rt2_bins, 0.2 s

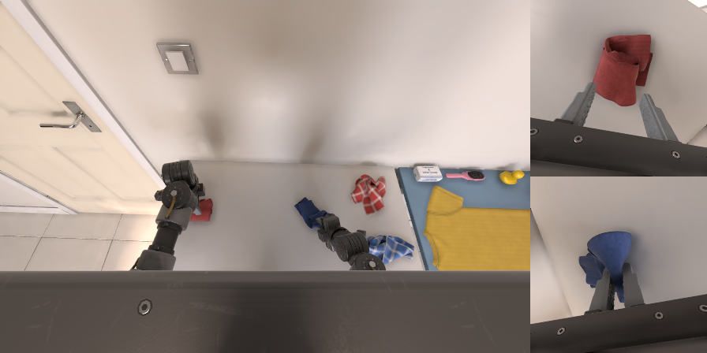R 399 -205 783, 60 20 -78, -74 -24 -63, 12. L 452 243 847, 0 0 -100, 98 17 0, 60. Base. Head 0 60. Camera 117 0 1619, 50 0 -87, 0 -100 0

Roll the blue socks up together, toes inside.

0 128 128 128 128 128 128 240 128 128 128 128 128 128 116 128 128 128 128 128
